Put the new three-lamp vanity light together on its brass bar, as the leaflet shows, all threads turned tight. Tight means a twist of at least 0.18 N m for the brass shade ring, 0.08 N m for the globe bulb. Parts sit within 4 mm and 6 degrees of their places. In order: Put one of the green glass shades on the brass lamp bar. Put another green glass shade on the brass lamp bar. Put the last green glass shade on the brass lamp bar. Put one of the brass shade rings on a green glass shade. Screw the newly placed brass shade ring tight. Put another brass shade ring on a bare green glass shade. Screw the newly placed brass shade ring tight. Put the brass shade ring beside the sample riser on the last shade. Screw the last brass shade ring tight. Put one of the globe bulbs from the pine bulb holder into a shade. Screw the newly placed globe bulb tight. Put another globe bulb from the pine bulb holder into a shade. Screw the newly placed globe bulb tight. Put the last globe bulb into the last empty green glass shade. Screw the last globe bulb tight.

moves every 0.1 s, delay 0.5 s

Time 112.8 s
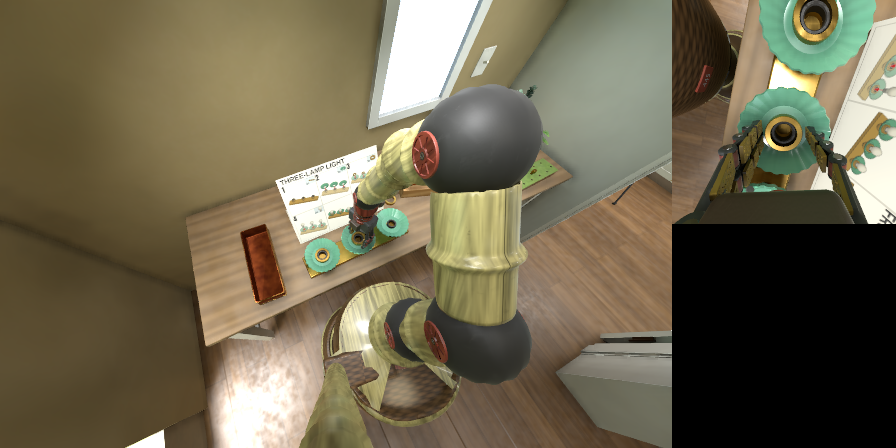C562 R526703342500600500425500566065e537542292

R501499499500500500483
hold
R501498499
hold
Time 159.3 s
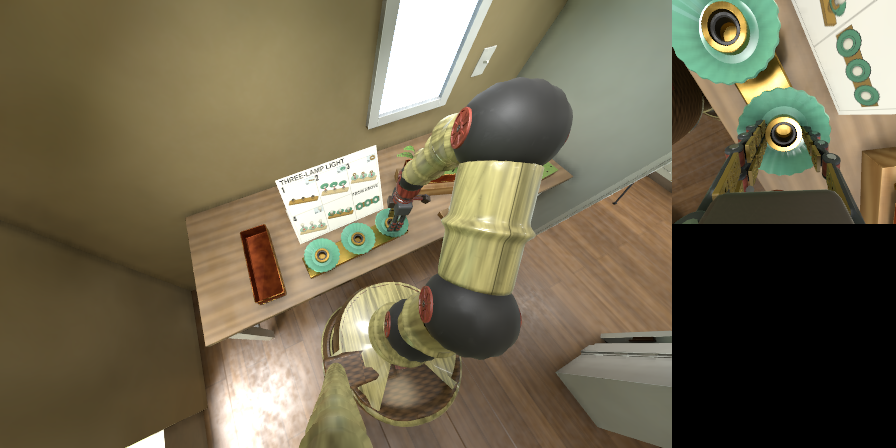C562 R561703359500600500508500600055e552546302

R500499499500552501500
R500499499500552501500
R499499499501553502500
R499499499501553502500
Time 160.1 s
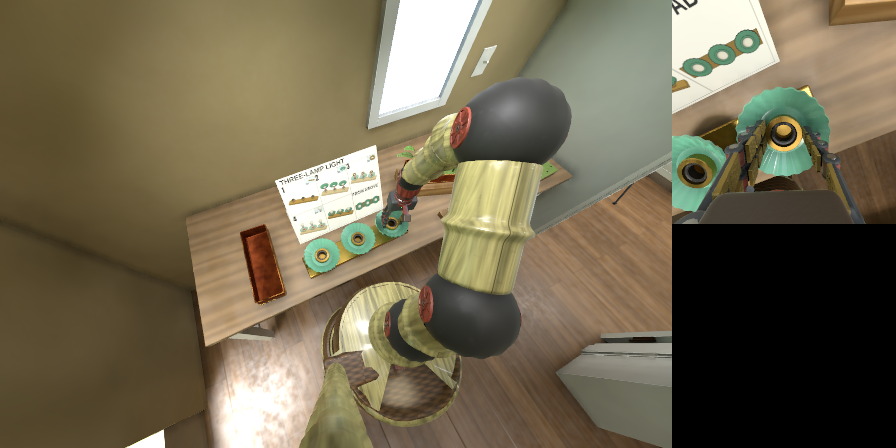C562 R561703359501600500600499496055e552547302

R499499499501552501500
R499499499501552501500
R499499500502553501500
R499499500502553501500
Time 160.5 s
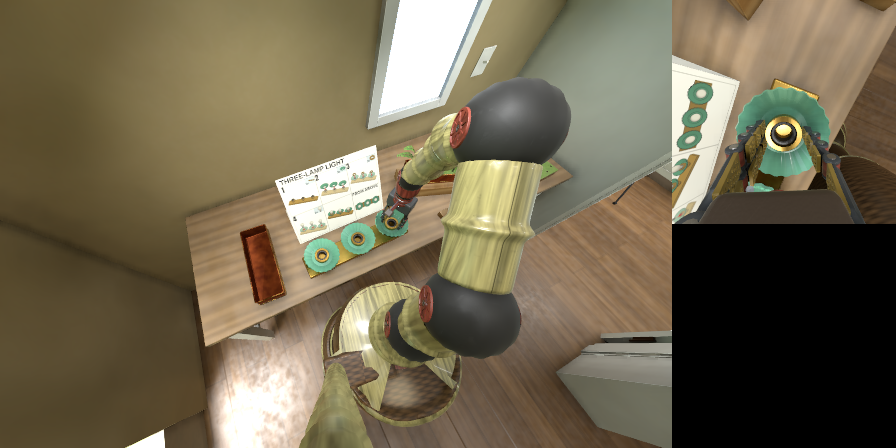C562 R561704359501600499569499428055e552547303

R499499500501552501500
R499499500501548500500
R499499500501541500500
R500499500501533500500
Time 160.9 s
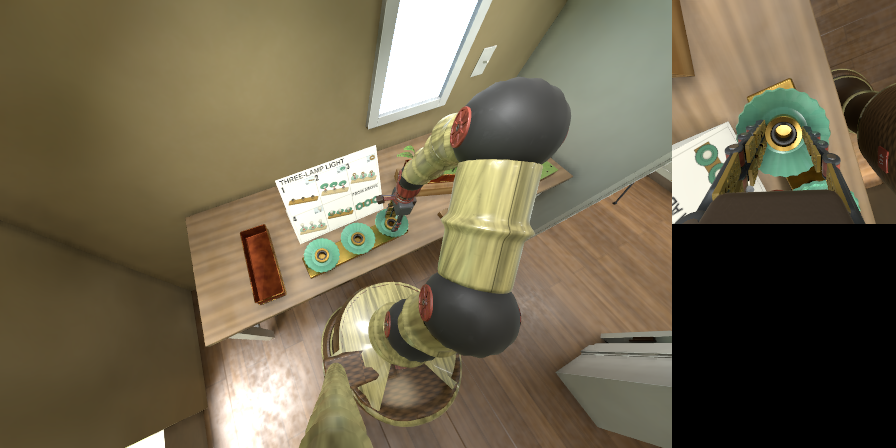C562 R561704359500600499499499400055e552547303

R500499500501525500500
R500499500501518500500
R500499500501513500500
R500499500501508500500
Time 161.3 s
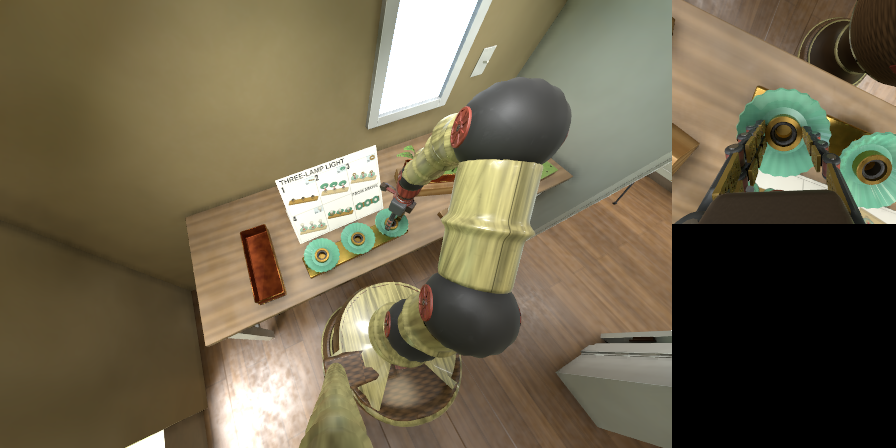C562 R561704359500600499431499427055e552547303

hold
hold
R500499500501502500500
R500499500501505500500
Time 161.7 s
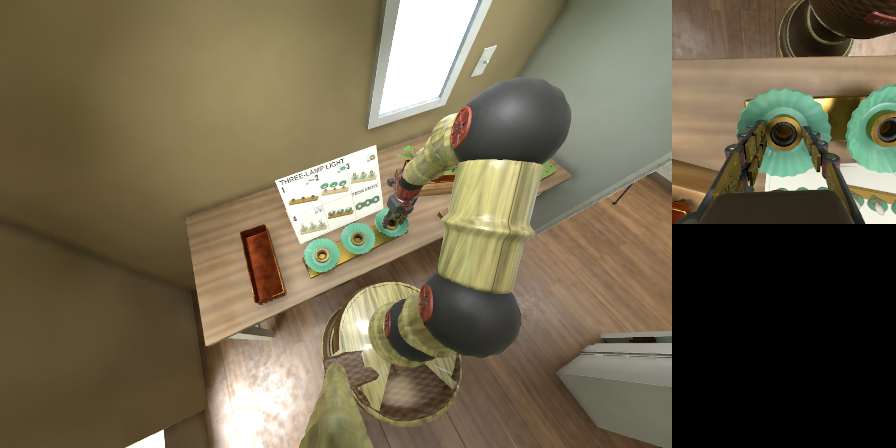C562 R561704359500600499409500459055e553547303

R500499500500505500500
R500499500500504500500
R500499500501503500500
hold
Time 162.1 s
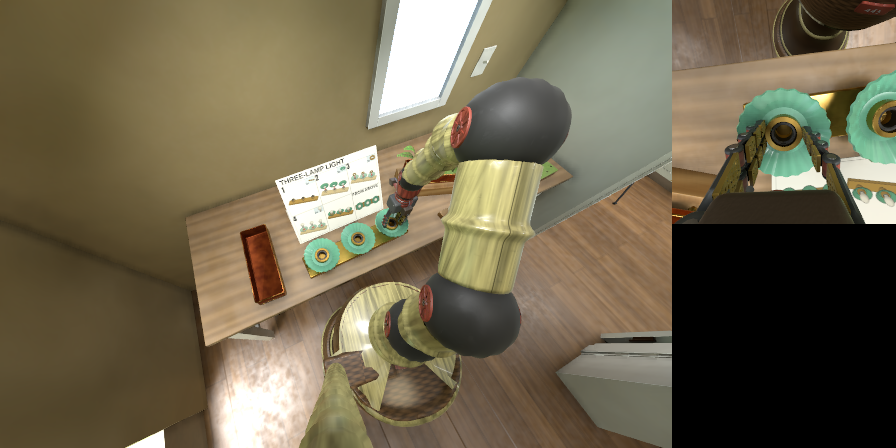C562 R561704359500600500406500466055e553547303

hold
R500499500500501500510
hold
hold
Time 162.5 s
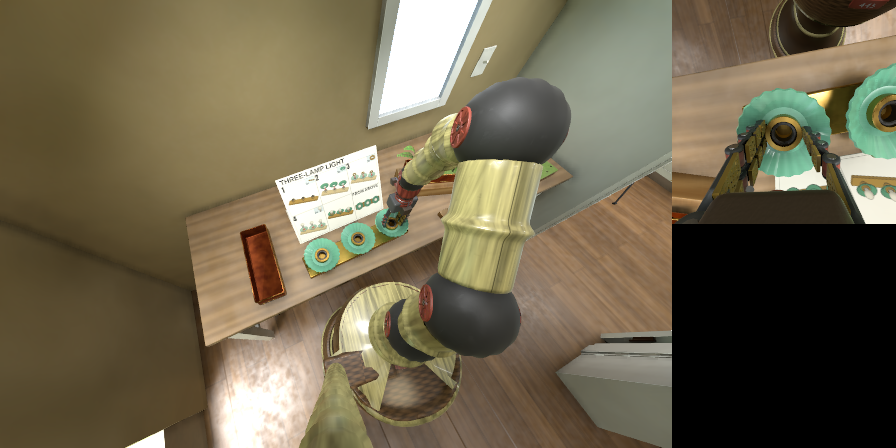C562 R561704359500600499404500472055e553547303

hold
hold
hold
R501496498
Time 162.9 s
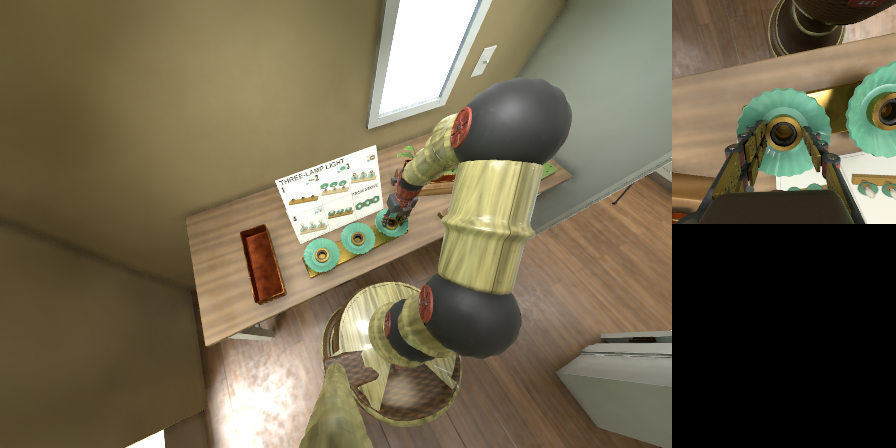C562 R561704359500600500404500473055e553547303

R504484498500497500500
R511473497500494500500
R527471495501489500500
R542479490500484500506
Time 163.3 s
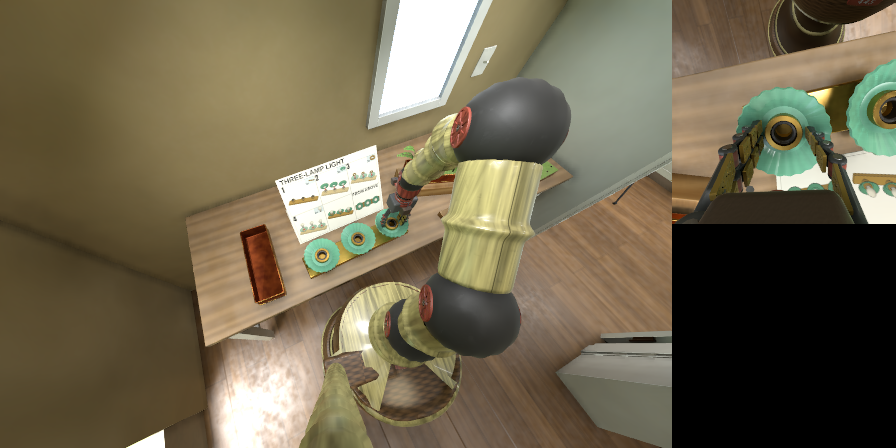C562 R561704359500600500404500473065e553547302

R552486489499481499500
R554492490499481499500
R554495490500481499500
R554496489500480499500
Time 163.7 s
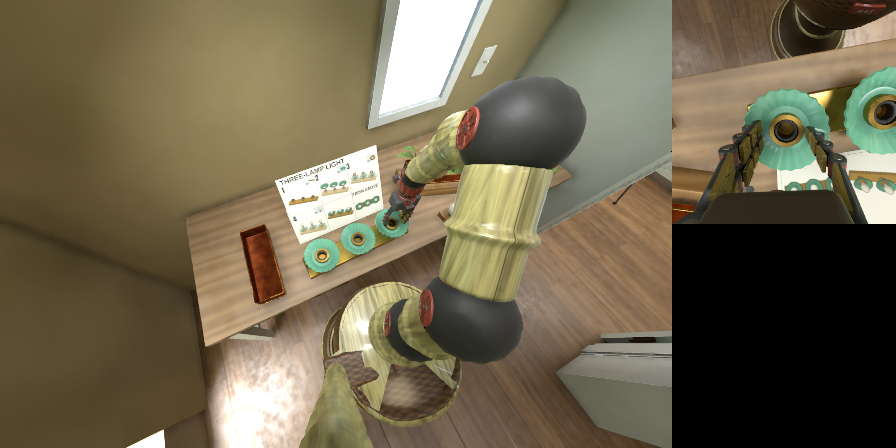C562 R563698358500600500405500469065e553544298

R555496490500480498500
R555497494499481498500
R555497499499481498500
R554497505500480498500
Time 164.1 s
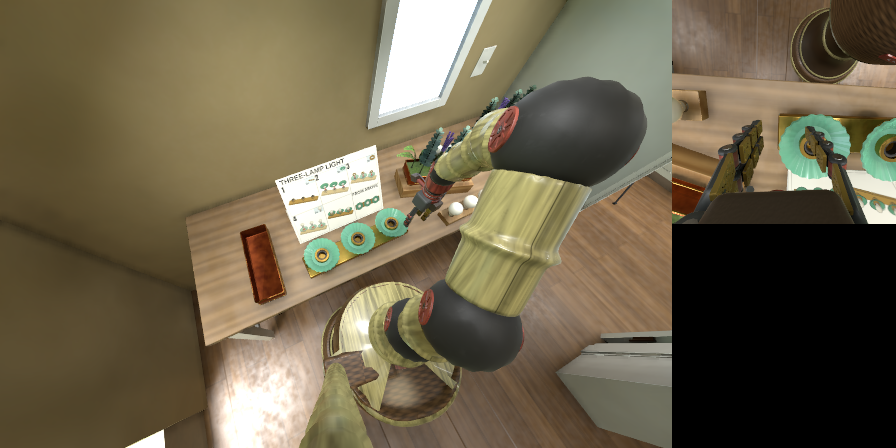C562 R582692355499600500415499447065e559542293

R553497510500480499500
R551496515500481499500
R549496521500481498500
R546497525500481498500
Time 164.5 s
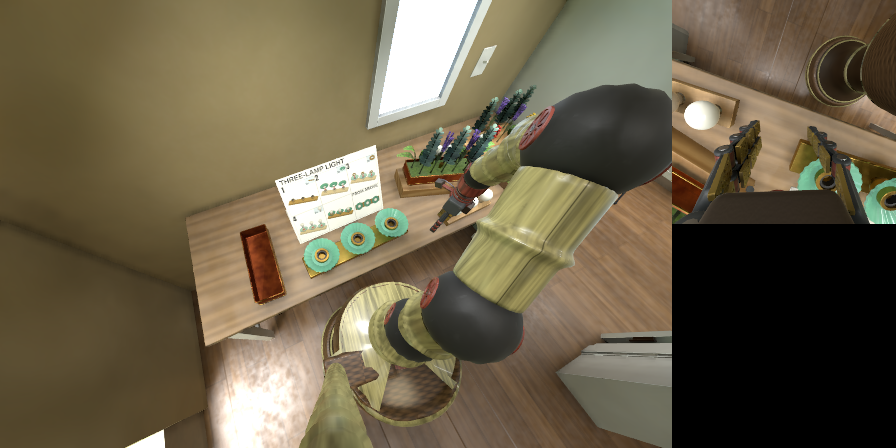C562 R605691351499600501434500425071e569543293

R543496530500481498500
R541496534500481499500
R538496537500480499500
R536498538500481499500
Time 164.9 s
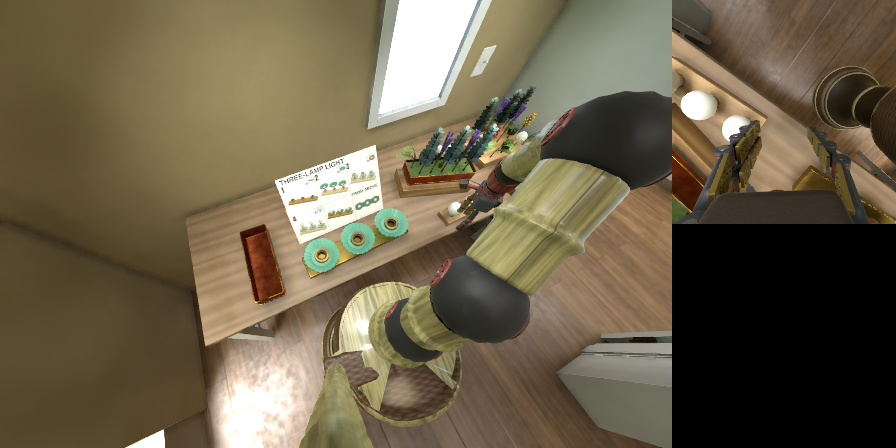C562 R627690355499600500458500409071e580548297

R535499538501481499500
R534501537501481499500
R531504533501483499500
R526507528501486499500
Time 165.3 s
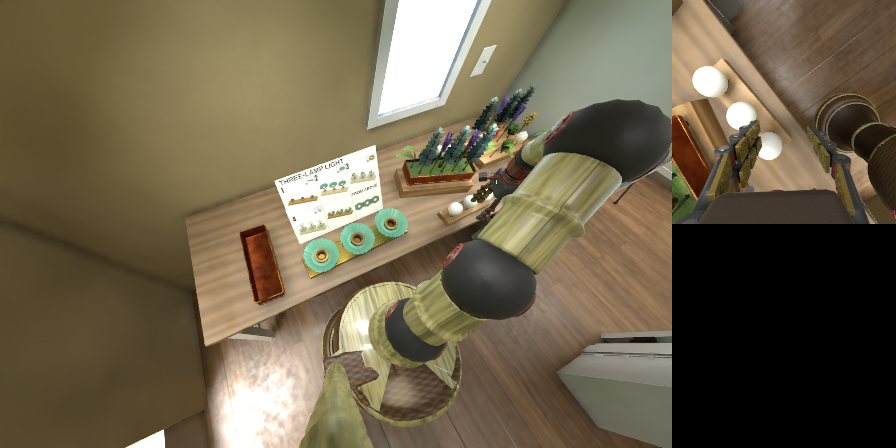C562 R646689368499600500485500401071e590556306

R517508519501491499500
R508508510501495499500
R503506504
R502505502501499499500
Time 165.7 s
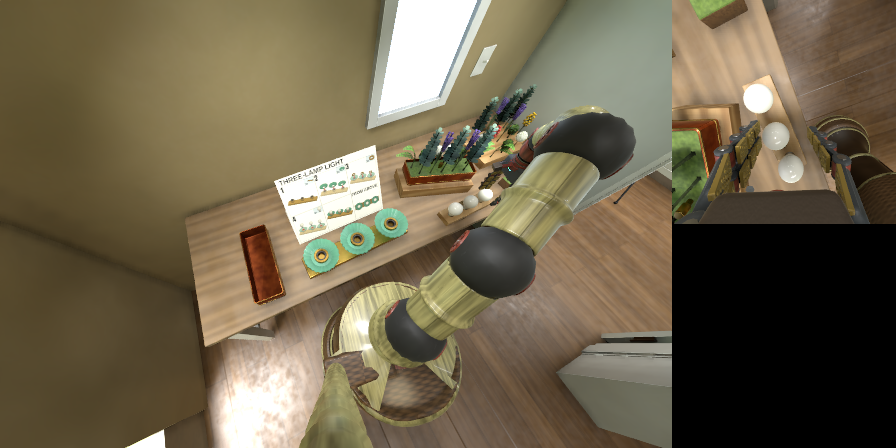C562 R661689384499600499513499401071e600568316

hold
hold
hold
hold
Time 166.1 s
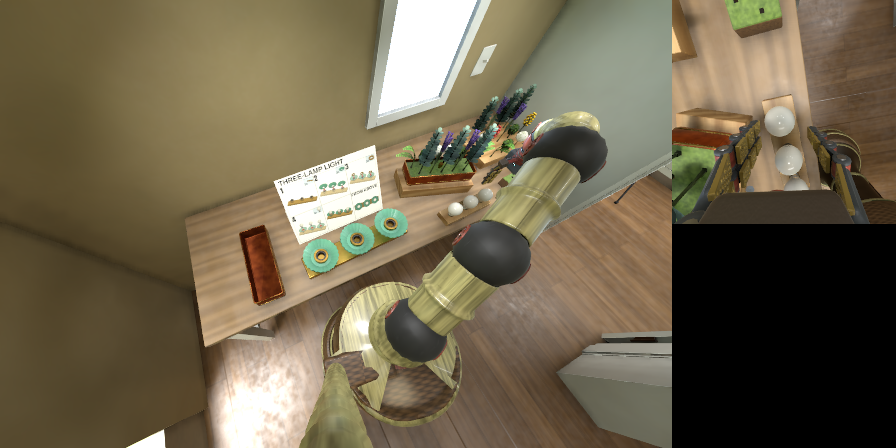C562 R669694393499600499528499404071e605578322

hold
hold
hold
hold
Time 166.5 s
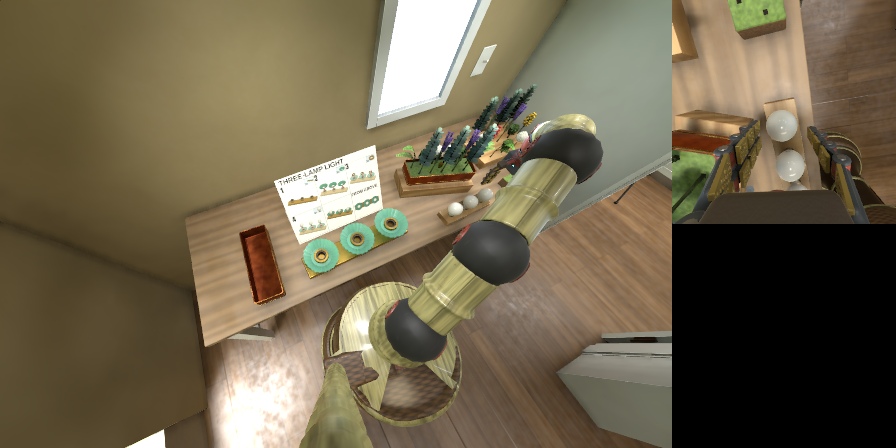C562 R670695394500600500529500404071e606580323

R499498499500494500500
R498498500500488500500
R498499500500484500500
R499499500500483500500
R499498499500482500500
R499498498500482500500
R499498498500483500500
